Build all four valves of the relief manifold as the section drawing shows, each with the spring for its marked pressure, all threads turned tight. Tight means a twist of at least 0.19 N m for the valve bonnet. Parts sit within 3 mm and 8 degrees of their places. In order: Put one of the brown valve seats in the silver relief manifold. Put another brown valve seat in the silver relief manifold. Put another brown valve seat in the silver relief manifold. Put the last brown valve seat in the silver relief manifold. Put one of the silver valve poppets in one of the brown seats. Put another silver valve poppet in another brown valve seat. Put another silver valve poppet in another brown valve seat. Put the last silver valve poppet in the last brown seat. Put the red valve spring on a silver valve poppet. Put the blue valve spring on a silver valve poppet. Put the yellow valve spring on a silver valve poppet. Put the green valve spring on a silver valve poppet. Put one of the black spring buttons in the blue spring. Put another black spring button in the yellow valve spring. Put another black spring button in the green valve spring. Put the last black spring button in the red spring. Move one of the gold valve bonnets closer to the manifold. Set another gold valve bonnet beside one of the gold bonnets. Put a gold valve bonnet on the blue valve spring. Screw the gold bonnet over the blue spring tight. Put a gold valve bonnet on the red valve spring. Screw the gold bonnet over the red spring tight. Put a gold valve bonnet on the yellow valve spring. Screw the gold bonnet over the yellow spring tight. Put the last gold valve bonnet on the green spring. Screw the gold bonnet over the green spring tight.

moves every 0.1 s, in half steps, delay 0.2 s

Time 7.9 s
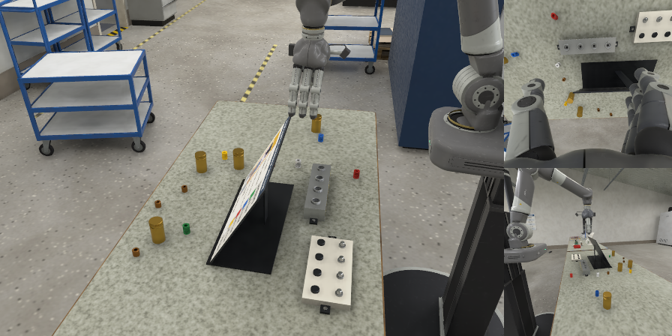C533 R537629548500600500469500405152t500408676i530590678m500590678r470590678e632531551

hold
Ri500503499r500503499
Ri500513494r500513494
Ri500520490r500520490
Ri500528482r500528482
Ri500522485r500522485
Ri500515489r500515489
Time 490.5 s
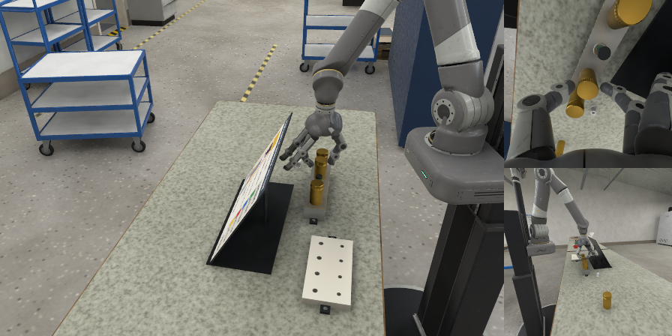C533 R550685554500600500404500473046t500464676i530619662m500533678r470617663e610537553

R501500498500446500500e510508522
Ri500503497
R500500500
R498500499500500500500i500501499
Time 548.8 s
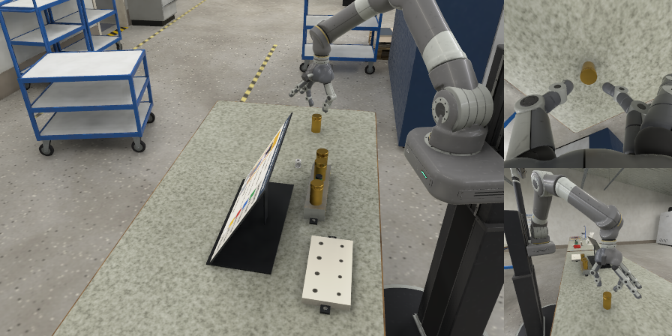C533 R561685661500600500436500577053t500461676i530625657m500537678r470623658e613566593

hold
R498510499
R498520499
R498530499
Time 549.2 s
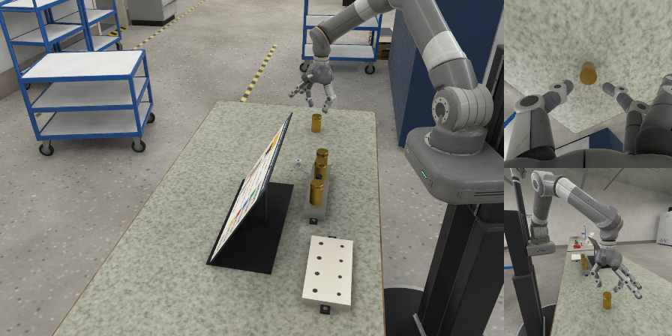C533 R561685661500600500436500577053t500461676i530625657m500537678r470624657e613567593

R498534499
R498534499
R500530500
R500522500
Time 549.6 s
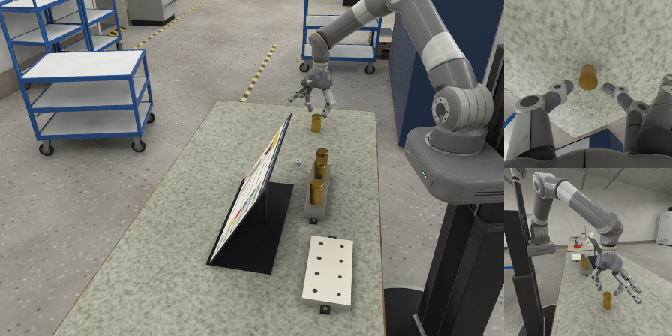C533 R561692661500600500436500577053t500461676i530625657m500537678r470624657e612570595

R500516500
R500510500
R500506500
hold
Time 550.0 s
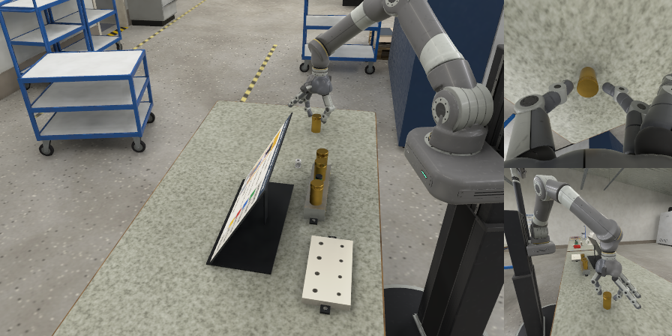C533 R561697661500600500436500577053t500461676i530625657m500537678r470624657e611572596

hold
hold
Rt500505500m500495500
hold
Rt500505500m500494500
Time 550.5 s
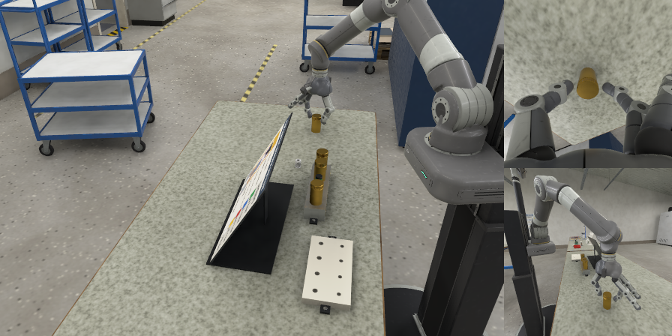C533 R561698661500600500436500577053t500461676i530625657m500537678r470624657e611573597

Rt500505500m500494500
Rt500505500m500494500
Rt500505500m500494500
Rt500505500m500494500
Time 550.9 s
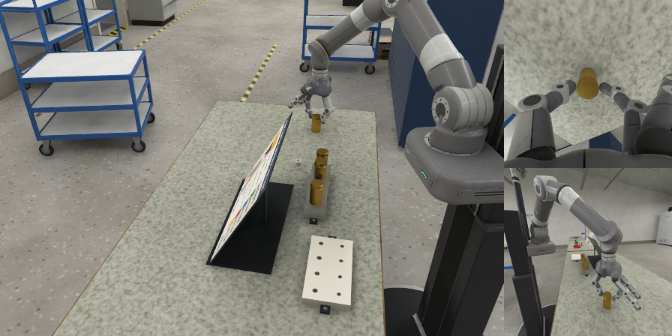C533 R561698661500600500436500577040t500467676i530625657m500530678r470624657e611573596

Rt500504499i500498501m500492498r500498501
Rt500510497i500495505m500484494r500493506
Rt500514495i500493506m500477491r500493506
Ri500492506r500492506
Rt500515495i500492506m500477492r500492506
Ri500492506r500492506
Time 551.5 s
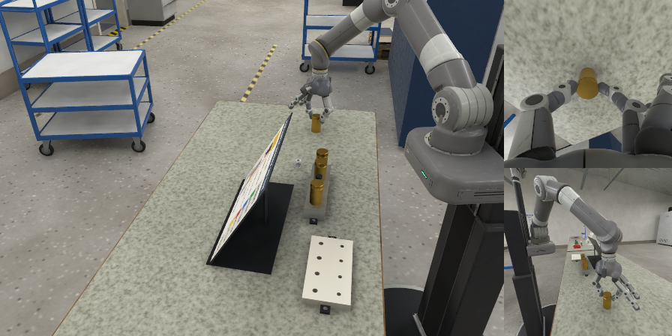C533 R561698661500600500436500577035t500469676i530622659m500527678r470621660e611573597

Ri500492505r500492505
R500496500i500492505r500492505
R500494500i500492505r500492505
R500488500i500492505r500492505e507496500
